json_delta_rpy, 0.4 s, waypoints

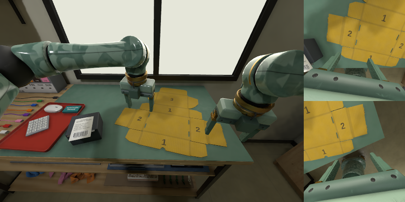R 484 -148 157, 9 2 -100, 0 -100 -2, 92. L 545 151 157, 8 0 -100, 0 -100 0, 80. Base. Head 14 38. Camera 217 22 457, 76 19 -62, 24 -97 0

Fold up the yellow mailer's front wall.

{"right": {"position": {"x": -40.3, "y": 30.4, "z": -43.2}, "rotation": {"roll": 7.6, "pitch": -6.2, "yaw": -0.4}, "grip": 0.17}, "left": {"position": {"x": 52.4, "y": -42.7, "z": -51.6}, "rotation": {"roll": -0.3, "pitch": 0.7, "yaw": 0.0}}}
